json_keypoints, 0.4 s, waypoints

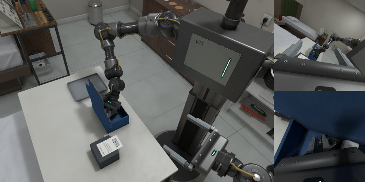R 439 -358 39, 60 15 -79, 25 -97 0, 19. L 527 113 506, 0 -100 -7, -97 -2 26, 110. Base. Camera 861 216 1014, -53 -44 -72, -67 74 5
{"right": {"points": [367.0, -375.9, 133.2, 433.7, -338.8, 38.6, 443.4, -376.3, 38.7]}, "left": {"points": [527.3, 232.6, 514.9, 464.6, 111.7, 523.2, 590.2, 114.1, 489.8]}, "base": [0.0, 0.0, 0.000]}

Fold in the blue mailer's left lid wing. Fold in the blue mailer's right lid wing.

{"right": {"points": [363.9, -374.5, 160.8, 430.8, -337.6, 66.3, 440.4, -375.2, 66.3]}, "left": {"points": [527.4, 232.5, 514.9, 464.7, 111.6, 523.2, 590.3, 114.0, 489.9]}}
